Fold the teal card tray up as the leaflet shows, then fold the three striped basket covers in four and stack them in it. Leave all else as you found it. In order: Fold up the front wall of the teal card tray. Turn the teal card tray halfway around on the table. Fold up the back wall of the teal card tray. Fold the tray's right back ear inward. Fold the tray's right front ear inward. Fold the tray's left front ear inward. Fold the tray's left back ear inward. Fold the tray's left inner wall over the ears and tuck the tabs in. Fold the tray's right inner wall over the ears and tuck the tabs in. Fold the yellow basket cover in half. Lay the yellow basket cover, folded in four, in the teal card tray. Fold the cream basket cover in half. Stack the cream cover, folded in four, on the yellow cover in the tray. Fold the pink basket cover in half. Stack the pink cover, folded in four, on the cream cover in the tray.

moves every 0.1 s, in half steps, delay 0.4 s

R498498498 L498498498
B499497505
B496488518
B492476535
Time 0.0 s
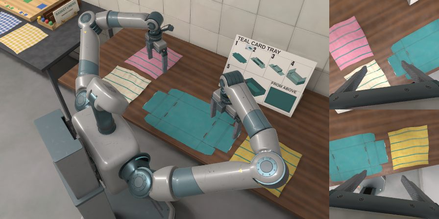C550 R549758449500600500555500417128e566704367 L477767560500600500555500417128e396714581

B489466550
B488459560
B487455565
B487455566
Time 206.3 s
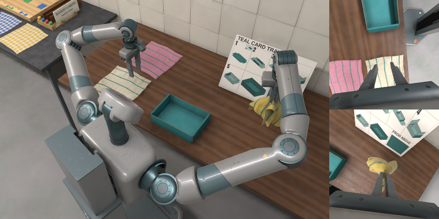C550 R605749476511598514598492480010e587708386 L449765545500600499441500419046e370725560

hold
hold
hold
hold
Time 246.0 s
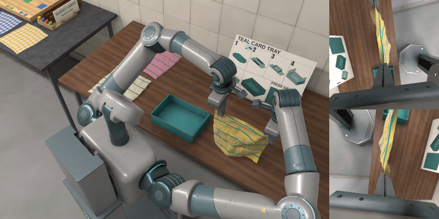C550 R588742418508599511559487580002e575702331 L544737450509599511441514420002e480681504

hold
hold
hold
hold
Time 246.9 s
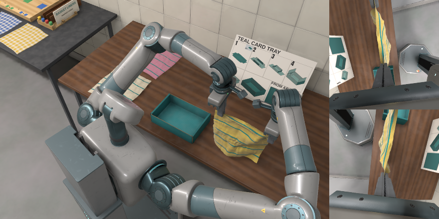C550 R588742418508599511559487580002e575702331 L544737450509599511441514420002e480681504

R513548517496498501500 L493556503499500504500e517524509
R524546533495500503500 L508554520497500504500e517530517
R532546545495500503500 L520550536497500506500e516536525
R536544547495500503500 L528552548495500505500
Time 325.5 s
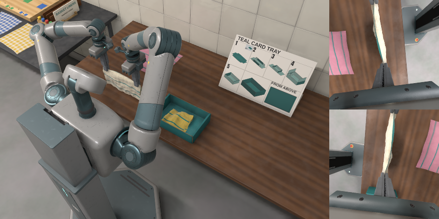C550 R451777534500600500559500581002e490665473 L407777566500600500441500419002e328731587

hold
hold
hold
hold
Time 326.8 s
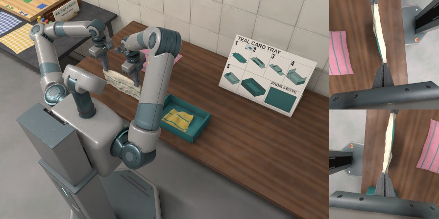C550 R451778534500600500559500581002e490665473 L407778566500600500441500419002e328731587

R525524529481500515500 L525522529483500515500e540508516
R525526529481500515500 L523524531483500515500
R523528529481500515500 L523526529481500515500
R523528529481500515500 L523528529481500515500
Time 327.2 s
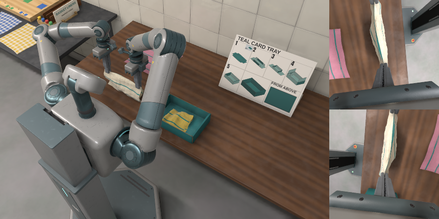C550 R452783536494600492559510580002e494671479 L409783568495600492441490420002e331734588

R523530529479500514500 L523530529479500514500e550510513
R523532529479500514500 L523532529481500517500e553500512
R523534529479500514500 L523532529481500517500e559498511
R523534527481500515500 L523532527481500515500e557502511
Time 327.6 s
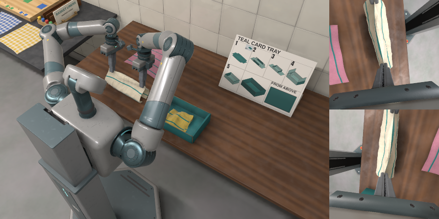C550 R456788542485597480557525578002e502683487 L413788574486597480443475422002e338736591

R522534526481500515500 L523532527481500515500e559500509
R522534526481500515500 L522532526481500515500e562496507
R520534524481500515500 L520534526483500513500e566494506
R522534526483500513500e494606542 L520532526483500513500e568490505
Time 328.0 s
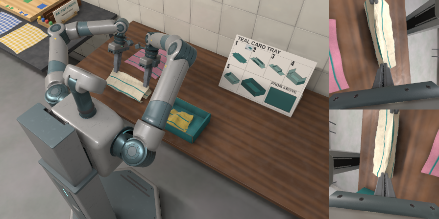C550 R460793547478593469555538574002e506696495 L416793579477592469446462425002e347737593

R520530524484500511500e493610537 L520530526486500512500e569492501
R520528524486500512500 L522526524486500510500e569500501
R520522522486500510500 L522522524488500510500e569506501
R518518522488500508500 L518518524490500508500e564500498
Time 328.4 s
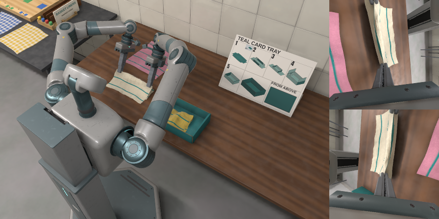C550 R464800553469585457550553568002e506711503 L421800585469585457450447432002e358736595

R514512515 L512510514
L507504507
hold
hold
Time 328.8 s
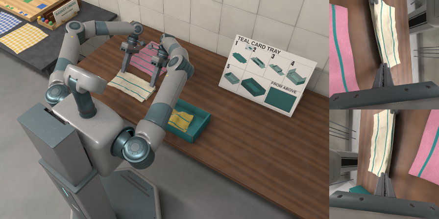C550 R468805558463578450546562563002e505728509 L424804589464578449454437437002e369735595

hold
R499496496500500500516 L499496496500500500516
R497494493 L497494495
R498490491 L497490493
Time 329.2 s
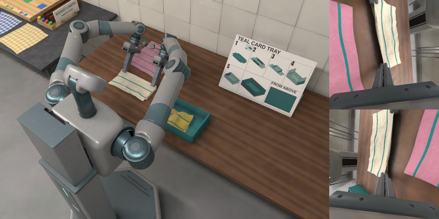C550 R469806559462577448546564562002e501734511 L426806591463577448455436438002e374735595

R497488493 L497488493
R502484498 L502482498
R507478505 L507476507
R513466517 L515466517
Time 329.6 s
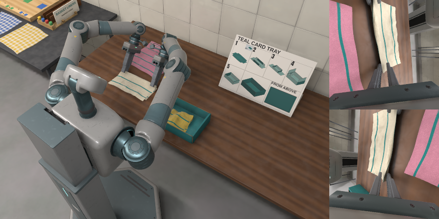C550 R469805559462577448546564562018e501734511 L425805591463577448455436438018e373735595

R518456522502498500512 L518456522500500500512e538478495
R515454517506494501500 L515454517506496499500e520462492
R509456506512488502500 L505458507515490497500e491460494
R504458499518482501500 L497462495521484496500e466462496
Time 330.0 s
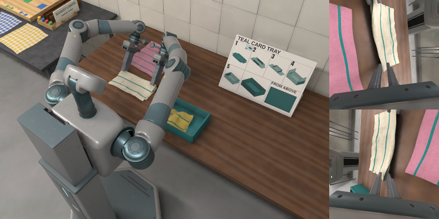C550 R469803560462577448546564562018e501733511 L426803592463577448455436438018e373734595

R503456496520480502500 L493462493525482495500
R502458498520478502500 L493462493525480495500
R502460498522478504500 L493462493527480495500
R502464500522478504500 L494466491527478495500
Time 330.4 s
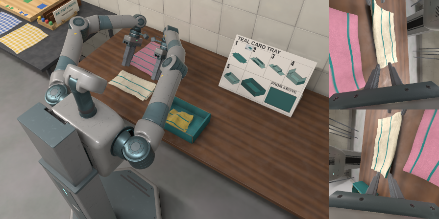C550 R472795563464578450542562566030e498731512 L428796595465580451456440433030e375728593

R500470498524476502524 L494468489528478493524
R500476498522474504500 L492474488530476493500
R500484498522472504500 L492480488530476493500
R500492500517470505500 L490486486525472495500
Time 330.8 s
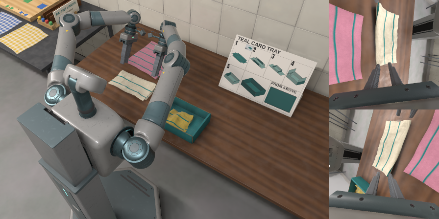C550 R472789563468583455533555577030e500722509 L427790594472587459462451422030e366721592

R500494500517468507500 L489490482519466495500e454482487
R498494500515466507500 L486494477515462495500
R498494500515464507500 L484494475515460495500
R496494499515464505500 L485494473515460495500
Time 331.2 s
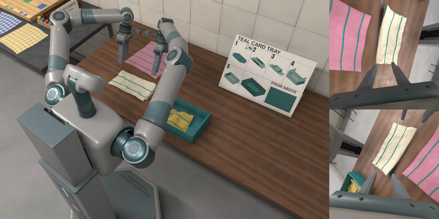C550 R472785564473589462517543589054e503715505 L425785592481595474474469408054e357716590

R496496499517464505500 L483494470515460495500
R496496501517464507500 L484496468515458497500
R493496503517464507500 L486496467515458497500
R491498502515464507500 L488496467515458497500e468486486
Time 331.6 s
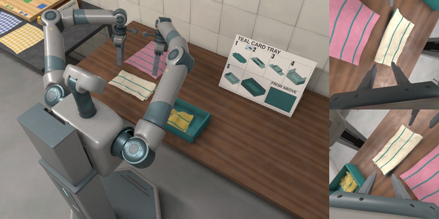C550 R472784564477591465500536593054e504713504 L423785589488597479492479403054e348713588

R491498504515464507500 L490496466515460495500
R489498504515466507500 L494496466515460495500
R489498504515466507500 L498496467515462495500
R487498506515466507500 L504496470513462496500
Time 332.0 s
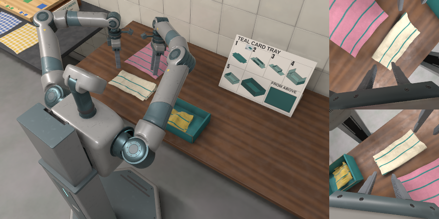C550 R471784565481593470475525593054e506712503 L420784584496599488519489403054e339712585

R487498506515466505500 L509496471513462496500
R479502506513468505500 L516500468511464494500
R472506509514468503500 L525502466512464492500
R457512514512468502500 L534510458510466490500e529478499
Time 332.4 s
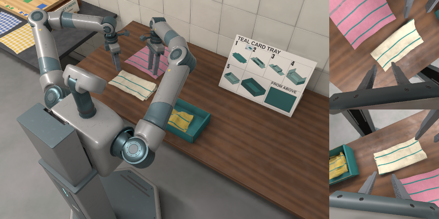C550 R469784566483595474457517589054e507711502 L419784579500600496539496408054e335709583

R448516519512470502500 L541516453510468488500e543474500
R437520521510472502500 L547520446508470489500e557472502
R435522522510474502500 L549522444508470489500e566472504
R433522522510474500500 L551522444506472489500e577474502
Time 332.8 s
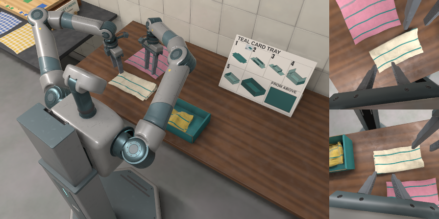C550 R465785568485597479438507578054e506711502 L422784573504600505561502421054e336706582

R439520521510476500500 L548522448506476489500
R457514512506484501500 L534514462503484493500
R479506504504492501500 L518506479
hold
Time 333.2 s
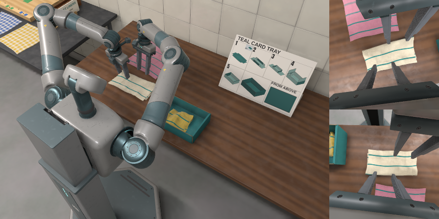C550 R454788572488598482425503566054e500714506 L431788565509599512575501434054e345701582

R498498498
hold
R500502498 L500502498
R499522496 L499522496
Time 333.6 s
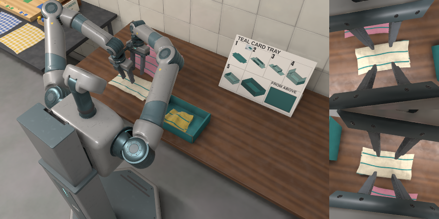C550 R448791574489598484420501559054e494716509 L436791559511598515580500441054e356697582

R497544493 L495544493502498500500
R495562493500498500500 L494560491
R495566493 L494564491500498500500
R495558495 L495556493
R497546495 L497546495
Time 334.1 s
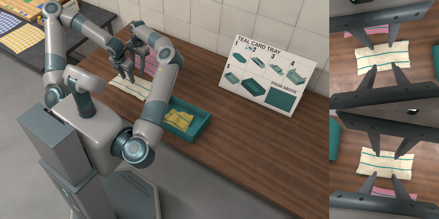C550 R447792574489598485419500559054e494716509 L436792559512598515580500441054e356698583

R498532498 L498534498e513518508
R501524496 L500526498
R501518496 L500518498
R500512498 L500512498
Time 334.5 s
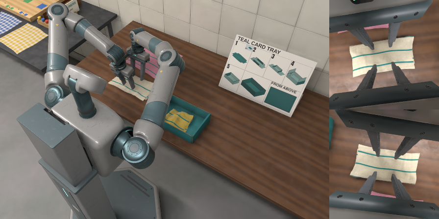C550 R447802574489598484419500559054e495722511 L435801558511598515581500442054e359704586

R500506498 L500506498
R500504498
hold
hold
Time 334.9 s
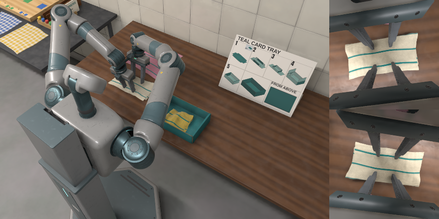C550 R446808574489598485419500558054e495724512 L435808558511598515581500442054e361706587

R500504498500500500490 L500504498500500500490
R500504498500500500490 L500504498500500500490
hold
hold
R500504498500500500493 L500504498500500500493
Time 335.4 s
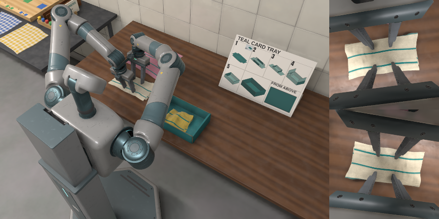C550 R446809574489598485419500558054e495725512 L435808558511598515581500442054e362707587

hold
R500504498500500500490
hold
L500504498500500500492
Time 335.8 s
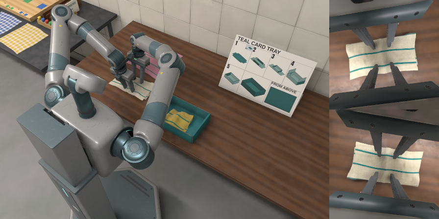C550 R446809574489598485419500558044e495725512 L435808558511598516581500441044e362707587

hold
L500504498500500500503
hold
R501504496500500500492 L498504498500500500490
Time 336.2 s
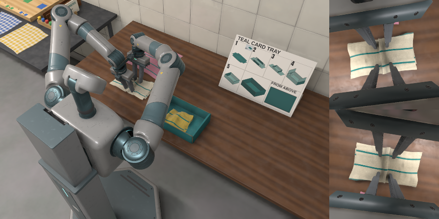C550 R446809574489598485419500559031e495725512 L435808558511598516581500441038e362707587

L498504498500500500490
R501504496500500500503
L500504498
R500504498498500500490 L500504498500500500493
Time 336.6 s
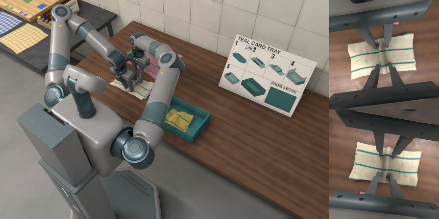C550 R446809574489598485419500559031e495725512 L435808558511598516581500441033e362707587

R500504498498500500490
hold
R501504496500500500503
R500504498500500500494 L500504498500500500492
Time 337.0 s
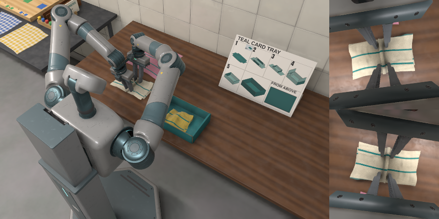C550 R446809574489598485419500559026e496725511 L435808558512598516581500441024e362707587

R500504498500500500491
R500504498500500500494
hold
R501504496500500502495 L500504498500498500494
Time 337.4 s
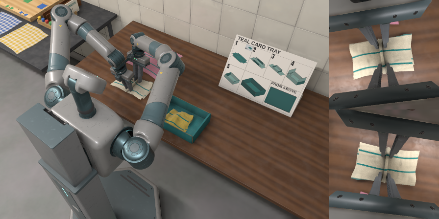C550 R446809574489598485419501559019e495725512 L435808558512598516581500441017e362707587

R501504496500500502495 L500504498500498500494
R500504498500500500495 L498504498500500502495
L498504498500500502495
L500504498500500500495
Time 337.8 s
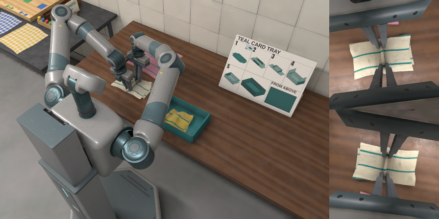C550 R446809574489598485419500559010e495725512 L435808558512598516581500441012e362707587

hold
hold
hold
hold
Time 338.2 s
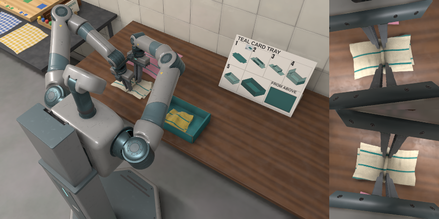C550 R446809574489598485419500559010e495725512 L435808558511598516581500442010e362706587

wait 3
R501500496 L498500498
R500496498 L498496498
R500488498 L499488496
R500478498 L497478493
R502468498 L497468493
R502460498e492480499 L495462493
R502456500e491478496 L495458493
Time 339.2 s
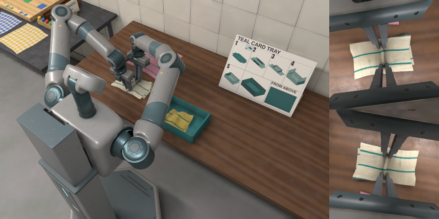C550 R447809574489598485419500559010e495725512 L435808558512598516581500442010e362707587

R502456500e491478496 L497458493
R504468501 L497468493
hold
hold
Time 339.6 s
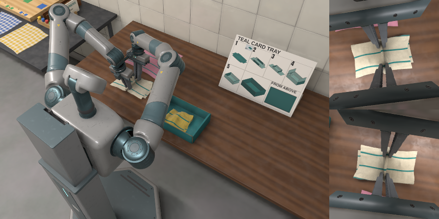C550 R446804574489598484419500558010e495722511 L435804558512598516581500442010e360704586

hold
R502512500 L500514498
R502528498 L504530501
R502540498 L504542501
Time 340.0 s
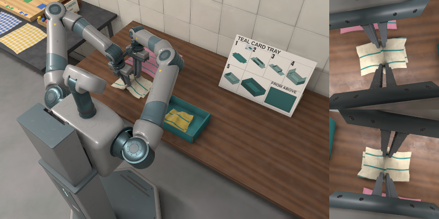C550 R446799574489598484419500558010e494719510 L434798558512598516581500442010e357701584

R502540498 L502540500
R500532498 L500532498
R499522496500500500524 L501522496500500500524e511512506
R501512494
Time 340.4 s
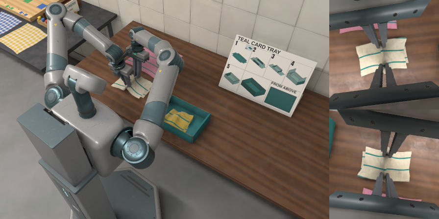C550 R446801574489598484419500558010e494720511 L435800558512598516581500442010e358702585

R503504494 L503504494
R507500493 L505500495
R507498493 L507500493
R505502493 L507502495
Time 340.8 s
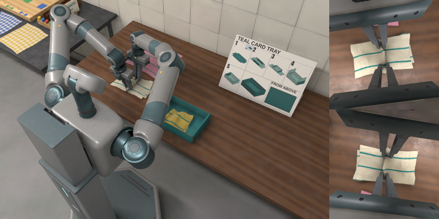C550 R446807574489598484419500559010e495723511 L435806558511598516581500442016e361706587

R503504496 L503506494
R500508498 L501508496
R500506498 L498508498
hold
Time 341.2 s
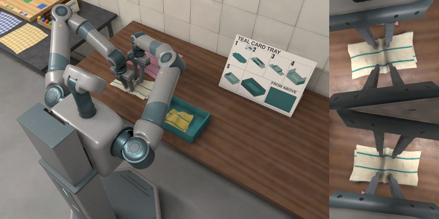C550 R447808573489598484419500559034e496723511 L436807558511598516581500442034e362706587

R501504496500500500490 L500504498500500500490
R500504498500500500490 L500504498500500500490
R500504498500500500503 L500504498500500500490
hold
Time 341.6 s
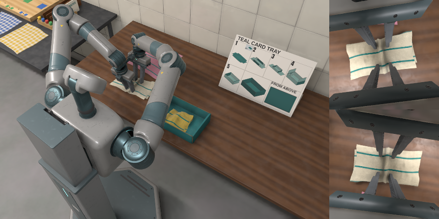C550 R448809573489598484419500559034e496724511 L436808557511598516581500442034e363706587

hold
hold
R501504496500500500490 L498504498500500502493
R501504496500500500490
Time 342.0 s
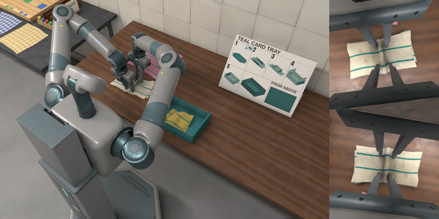C550 R448809573489598485419500559027e496724511 L436808557512598516581500442034e363706587

hold
L498504498500500500500
R498504498500500500493 L498504498500500500492
hold
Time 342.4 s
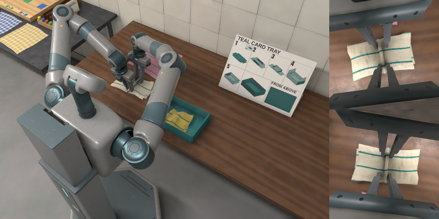C550 R448809573489598485419500559025e496724511 L436808557512598516581500442018e363706587

hold
R501504496
R501504496500500500494 L498504498500500500494
R501504496500500500494 L500504498500500500494
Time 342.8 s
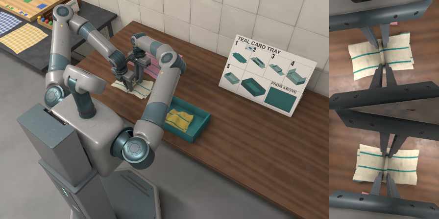C550 R448809573489598485419500559012e496724511 L436808557511598516581500442012e364706587

R501504496500500500495 L500504498500500500495
R501504496500500500495 L500504498500500500495
L498504498500500500495
hold
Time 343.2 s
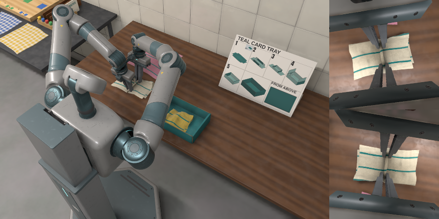C550 R447809573489598485419500559010e496724511 L436808557511598516581500442010e363706587

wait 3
R501500496 L500500498
R501496496 L498496498
R501492496 L498492498
R501488496 L498488498
R501488496 L499488496
hold
hold
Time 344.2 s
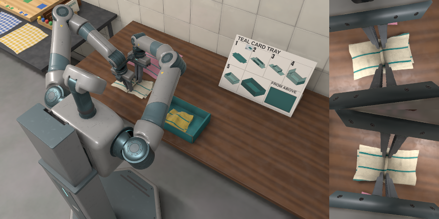C550 R447809573489598485419500559009e496724511 L436808557512598516581500442010e363707587

hold
R500498498500500500500 L500498498500500502509
L499498496
L499498496500500500509
